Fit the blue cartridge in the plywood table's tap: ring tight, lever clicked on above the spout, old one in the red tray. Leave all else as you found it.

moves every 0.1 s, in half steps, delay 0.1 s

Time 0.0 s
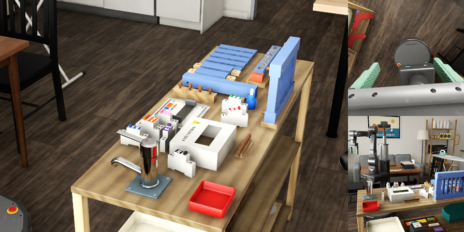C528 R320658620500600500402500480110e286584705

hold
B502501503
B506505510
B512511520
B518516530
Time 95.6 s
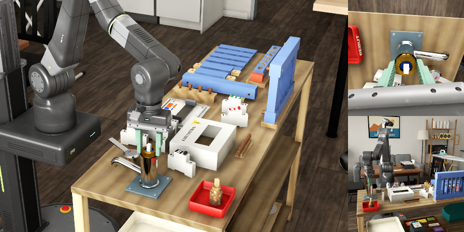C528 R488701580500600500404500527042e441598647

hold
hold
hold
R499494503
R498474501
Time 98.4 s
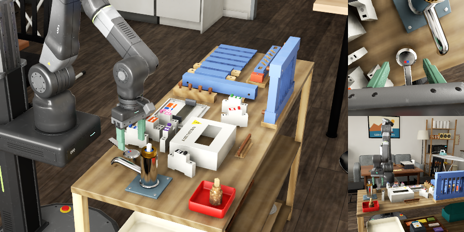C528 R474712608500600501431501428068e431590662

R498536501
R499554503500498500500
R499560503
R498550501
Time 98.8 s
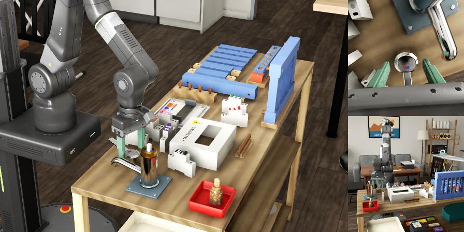C528 R474722608500600500431500427065e438593657

R498534501
R499516503
hold
hold
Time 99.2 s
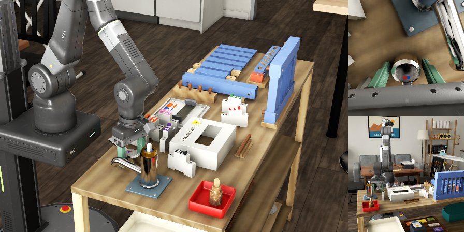C528 R474727609500600500431500427065e441595655

R498498501500500500460
R498500501500500500460
R498500501500500500460
hold
R499498503500500500460
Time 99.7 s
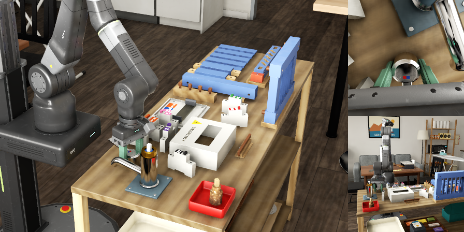C528 R474727609500600500431500427050e441595655

R501498502500500500490
R500498500500500500490
R498498501500500500490
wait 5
R500470500
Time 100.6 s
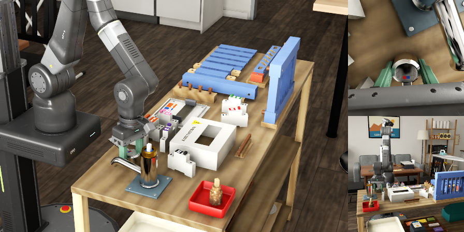C528 R474727608500600500431500427050e441595655

R500440500
R501414497500494500500
R504400492500488500500
R511396477500482500500
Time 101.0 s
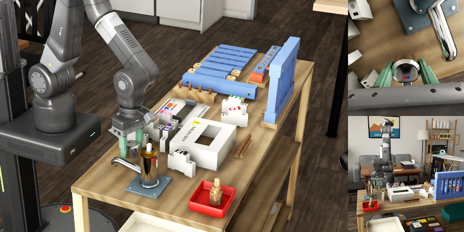C528 R474713608500600500434500425050e431590662

R518400462500478500500
R527414446500478500500
R535426432500478500500
R541446419500478500500
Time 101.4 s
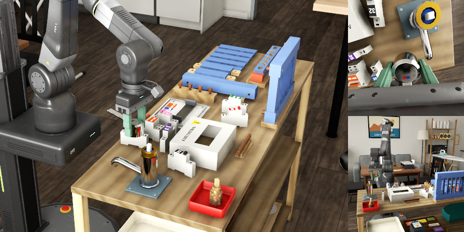C528 R479693598500600500446500416050e430590661

R542464417500478500500
R535490432500484500500
R524508453498490501500
R511508477
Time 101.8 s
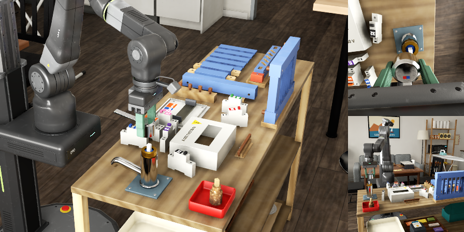C528 R487688582500600501458501409050e438595651

hold
R499498503499500498500
hold
R499502503
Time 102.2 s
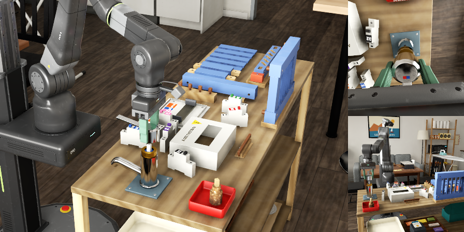C528 R488689580500600500460500409050e438596650

R499518503
R499536503
R499540503
R499536503
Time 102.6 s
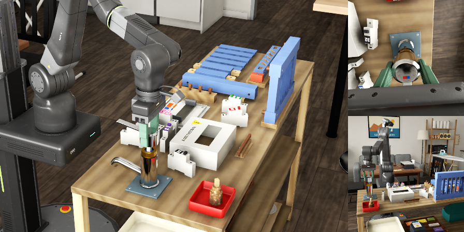C528 R488694580500600500459500409050e440597649

R499528503
R499522503
R500516500
hold
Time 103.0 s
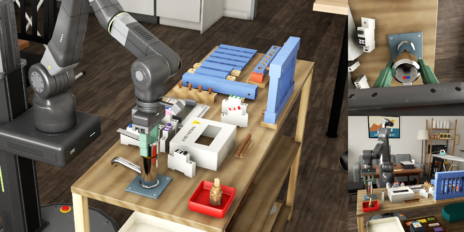C528 R488700580500600500459500409050e441598647

hold
R501504502500500500510
R501504502500500500509
hold
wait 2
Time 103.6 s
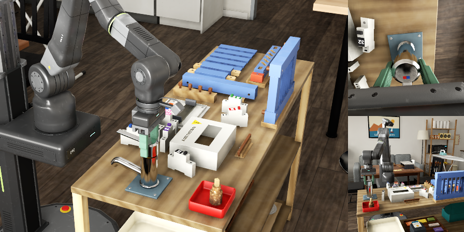C528 R488701580500600500459500409060e441598647

hold
R496486501
R496464501
R497450503
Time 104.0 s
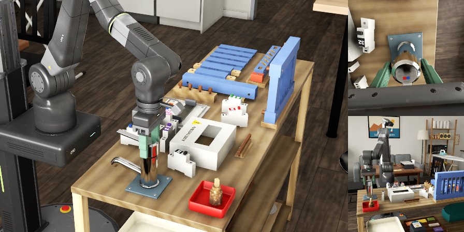C528 R488698580500600500459500409059e440598648

R499450503
R499466503
R498484501
hold
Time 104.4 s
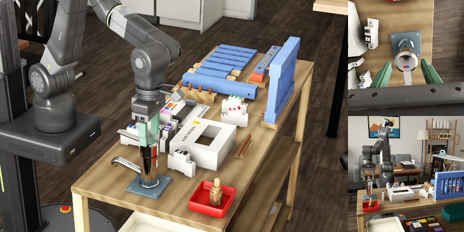C528 R488690580500600500459500409059e438596650

R499498503
R499498503500500500460
hold
hold
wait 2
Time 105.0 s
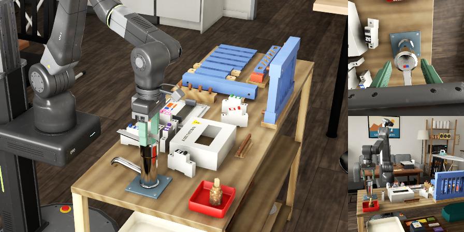C528 R488690580500600500459500409047e438596650

hold
hold
hold
R499504503
R499512503
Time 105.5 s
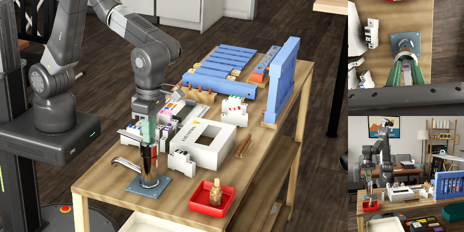C528 R488690580500600500459500409019e439596650

R499512503
hold
hold
R499514503
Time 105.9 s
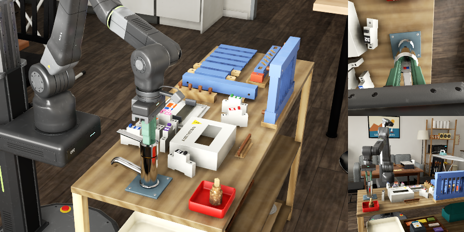C528 R488692580500600500459500409019e439596650

R499522503
R499532503
R499540503
hold
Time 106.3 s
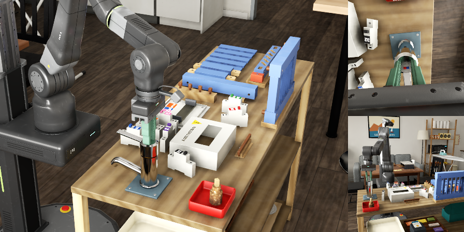C528 R488692580501600499459499409019e439596650

R499540503
hold
R499536503
R499520503
R499506503
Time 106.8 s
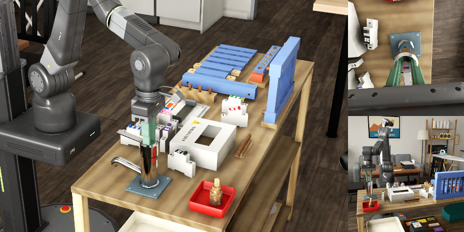C528 R488692580500600500459500409019e439597649

R499502503
hold
hold
R499478503
R497454503500500500540
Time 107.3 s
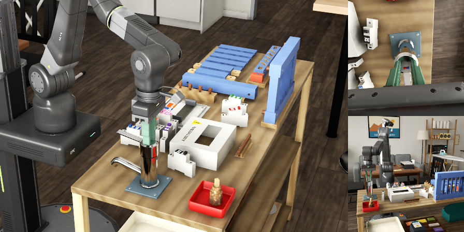C528 R488691580500600500459500409019e439596650

R486432515500500500540
R475422530500500500540
R465424544500500500540
R457438552500500500540
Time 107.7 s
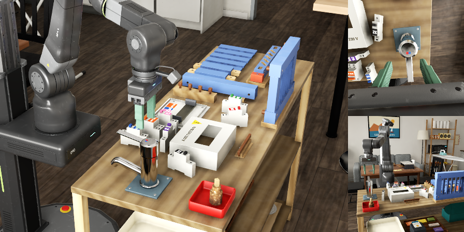C528 R483675586500600500459500409074e431591658

R460460548500500500536
R467478539
R482492521
R494498508
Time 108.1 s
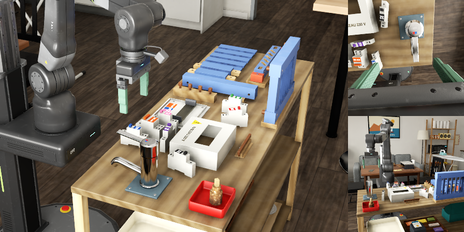C528 R477669594500600500459500409110e423587665

hold
hold
hold
hold
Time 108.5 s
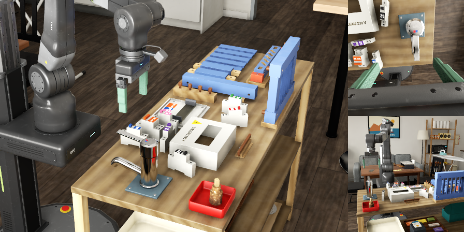C528 R477670594500600500459500409110e423588665

hold
hold
hold
hold
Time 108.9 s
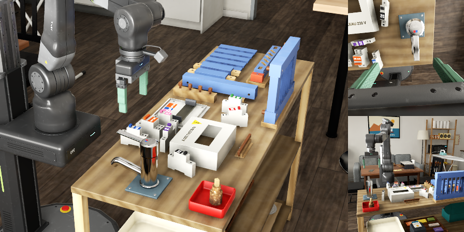C528 R477670594500600500459500409110e423588665

hold
hold
hold
hold
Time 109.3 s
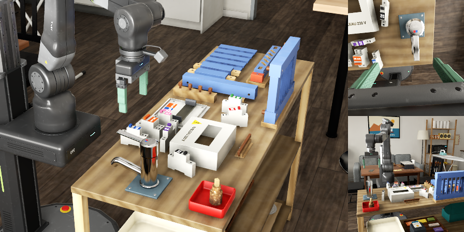C528 R477670594500600500459500409110e423588665

done
